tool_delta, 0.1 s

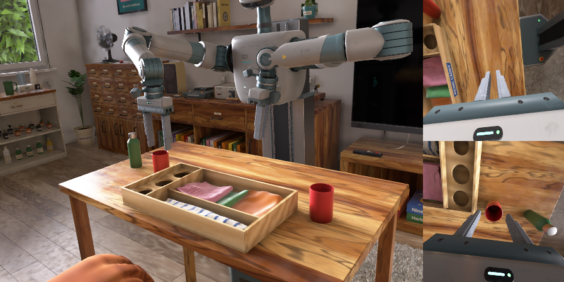R -203 344 1173, 0 100 0, -77 0 64, 74. L 145 328 1162, -13 99 11, 64 0 77, 16. Base. Camera 460, -2 28 96, 100 6 0

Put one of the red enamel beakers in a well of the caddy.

R500501502 L500500500 B500500500
